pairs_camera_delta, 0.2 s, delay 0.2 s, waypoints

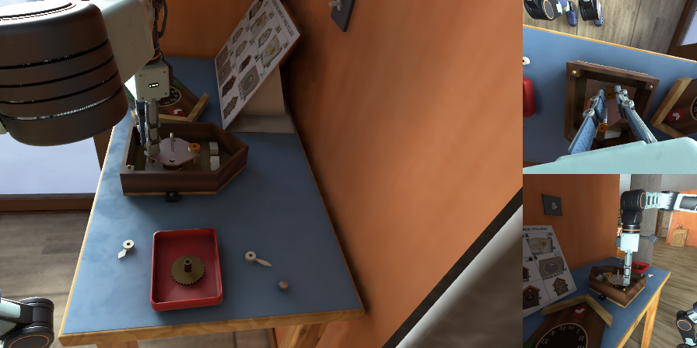R -233 -70 743, -13 74 66, -57 -60 57, 22. Camera 540, 13 -74 -66

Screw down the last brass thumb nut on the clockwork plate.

position x=+0 y=+0 z=+0 rotation rx=-7.1 ry=+38.3 rz=+33.9 grip=-22
